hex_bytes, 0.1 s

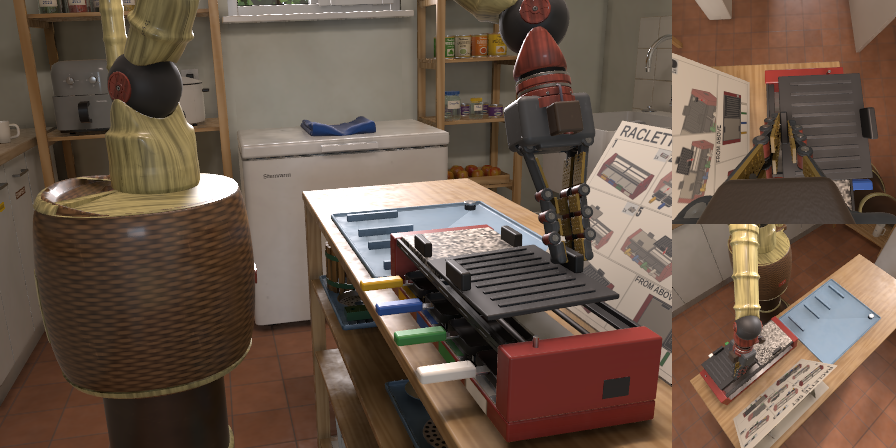R 264 244 712, 8 93 -37, -98 0 -19, 12. Camera 408, -1 28 96, 100 4 0

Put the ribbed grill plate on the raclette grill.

7DF7A082B8067E4803FFD
